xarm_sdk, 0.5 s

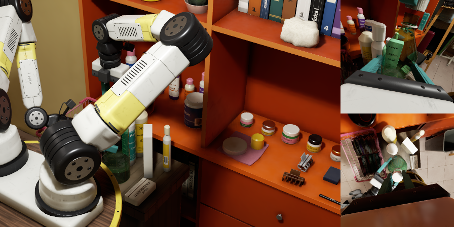R 467 25 961, 0 0 -100, 6 -100 0, 31. L 463 27 819, 57 -73 -37, -79 -61 0, 91. Camera -690 -947 1954, 69 45 -57, 55 -83 1
right.set_servo_cartesian([466.6, 25.2, 961.2, -180.0, 0.2, 3.2])
right.set_gripper_position(241)
left.set_servo_cartesian([463.4, 26.5, 818.6, 179.5, -68.1, -51.7])
left.set_gripper_position(701)

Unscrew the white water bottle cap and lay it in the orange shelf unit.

right.set_servo_cartesian([473.4, 13.4, 973.5, -180.0, 0.3, -0.8])
right.set_gripper_position(0)
left.set_servo_cartesian([463.1, 26.8, 818.9, 179.4, -68.0, -51.5])
left.set_gripper_position(817)
